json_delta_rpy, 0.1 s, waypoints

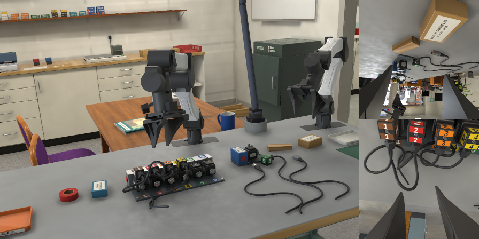R 479 -496 168, 32 3 -95, -44 89 -13, 47. L 218 119 114, 41 -59 -70, 87 48 10, 75. Camera 1514 -615 551, -94 17 -29, 19 98 -6

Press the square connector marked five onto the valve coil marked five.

{"right": {"position": {"x": 9.5, "y": 49.1, "z": -10.0}, "rotation": {"roll": -0.8, "pitch": 1.9, "yaw": 9.1}}, "left": {"position": {"x": 0.3, "y": 0.3, "z": 0.0}, "rotation": {"roll": 0.0, "pitch": 0.0, "yaw": 0.1}}}
